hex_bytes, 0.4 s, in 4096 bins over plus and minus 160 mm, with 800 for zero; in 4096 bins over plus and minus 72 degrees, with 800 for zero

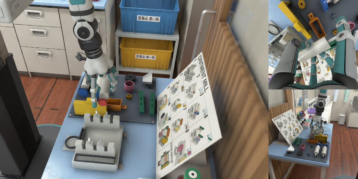R -88 627 718, 22 97 -6, 98 -22 -1, 33, tips 0 -24 146, 94 -30 143, 13 21 146, -13 21 145, -94 -30 143. Base. Camera 776, 2 66 75, 100 -4 0

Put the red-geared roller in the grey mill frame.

2D37DA73964E7C5837E298008008007EE8088088107F17F57F37F2800812809809800800800
